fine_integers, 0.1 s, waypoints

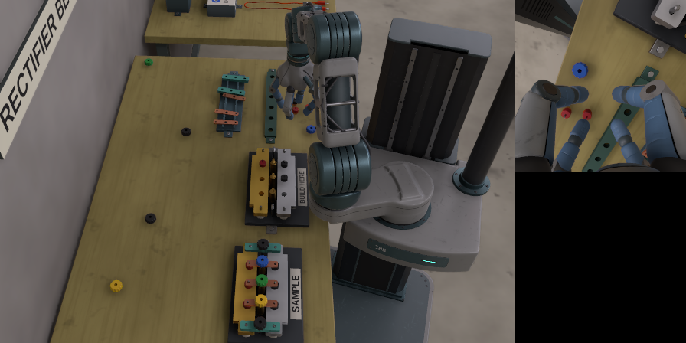R -210 -322 69, 0 0 -100, -9 -100 0, 52, tips 0 -35 158, 36 0 157, 0 35 158, -35 0 157. Base. Camera 959 -83 1122, -64 -19 -75, -30 96 1
-21015,-32193,6852,-31346,1472,-63,5160,0,-3517,15753,3555,0,15744,0,3543,15753,-3534,0,15745,0,0,0

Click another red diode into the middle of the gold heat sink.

-25436,-32764,5361,-30943,5812,36,5188,0,-3497,15747,3542,0,15750,0,3635,15725,-3552,0,15680,-6,0,6
